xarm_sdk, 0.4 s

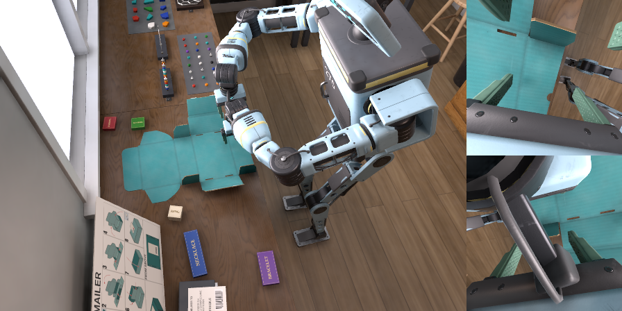R 429 -141 107, -14 3 -99, 99 1 -14, 84. L 415 -59 44, -13 -15 -98, -99 -2 13, 110. Base. Camera 662 831 1252, -14 -55 -82, -98 20 3
right.set_servo_cartesian([429.2, -140.7, 107.1, -172.2, -1.9, 90.6])
right.set_gripper_position(649)
left.set_servo_cartesian([415.3, -58.8, 43.8, 172.4, -8.6, -87.9])
left.set_gripper_position(850)
base.move(0.0, 0.0, 0.0)

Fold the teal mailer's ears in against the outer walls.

right.set_servo_cartesian([428.1, -139.4, 88.8, -171.2, -1.6, 90.5])
left.set_servo_cartesian([416.0, -57.1, 33.7, 172.4, -8.6, -87.9])
base.move(0.0, 0.1, 0.0)
